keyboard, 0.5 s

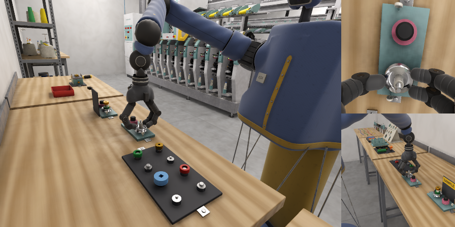R -107 330 696, 0 100 -1, 80 1 61, 36, tips 0 -30 159, 15 28 160, -15 28 160. Camera 365, 2 36 93, 100 -5 0

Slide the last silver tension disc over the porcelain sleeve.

> z9 thumb 0 -16 6 index 0 14 4 middle 0 14 4
